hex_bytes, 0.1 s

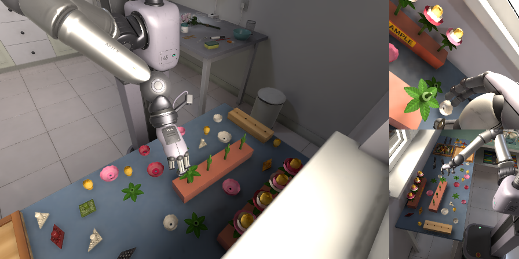R -18 413 292, 0 100 0, 44 0 -90, 28, tips 12 19 105, 20 60 106, 5 60 106, -8 34 55. Base. Camera 549, 4 70 71, 100 -6 0

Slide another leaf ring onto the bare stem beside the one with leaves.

7C77F28178018048ECA60800800800800800800800800800800800800800800800
